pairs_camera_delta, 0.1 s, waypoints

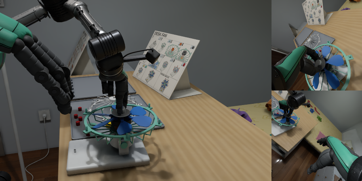R -150 19 299, 1 94 34, 92 -14 37, 96, tips 15 -12 123, 21 106 124, 4 106 125, -13 107 122, -28 104 102. L -43 47 708, 0 93 35, -5 35 -93, 19, tips 15 -29 124, 24 -63 126, 7 -63 125, -10 -42 56, -22 -42 51. Base. Camera 442, -1 -94 -34

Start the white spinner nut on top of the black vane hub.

R: position x=+1 y=+0 z=+0 rotation rx=+0.4 ry=+0.3 rz=+0.2 thumb thumb_x=+0 thumb_y=+0 thumb_z=+0 index index_x=+0 index_y=+0 index_z=+0 ring ring_x=+0 ring_y=+0 ring_z=+0 | L: position x=+0 y=+8 z=+3 rotation rx=+0.2 ry=+0.8 rz=-0.5 grip=-15 thumb thumb_x=+2 thumb_y=-15 thumb_z=-4 index index_x=-1 index_y=+7 index_z=-2 middle middle_x=+0 middle_y=+7 middle_z=-3 ring ring_x=+0 ring_y=-1 ring_z=-1 little little_x=+0 little_y=+0 little_z=+0 | base forward=+0 left=-1 turn_left=+0.0
